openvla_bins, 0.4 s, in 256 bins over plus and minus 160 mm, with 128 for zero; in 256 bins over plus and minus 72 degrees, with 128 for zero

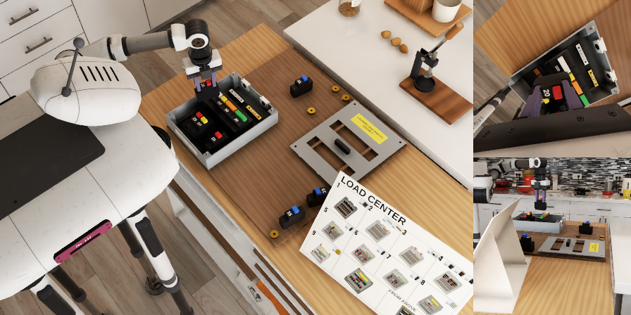R -97 -230 1705, 6 52 85, 95 -30 12, 39. Base. Camera 1476, -6 -54 -84

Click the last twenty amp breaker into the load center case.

88 164 155 126 114 107 68 128 128 128
